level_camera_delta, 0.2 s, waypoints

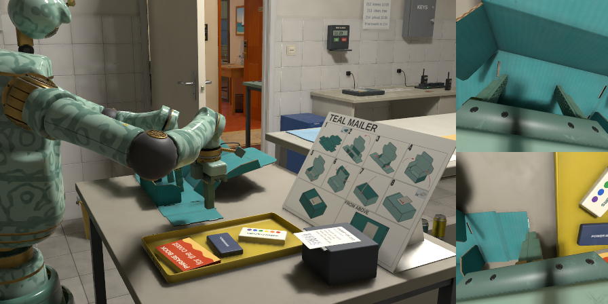R -50 426 1138, 0 100 3, 51 2 -86, 0. L -170 463 1421, 10 99 4, 39 0 -92, 95. Base. Camera 478, 0 25 97, 100 0 0

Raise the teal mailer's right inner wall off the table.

R511520496494514500501 L499507500501500501501 B500500500
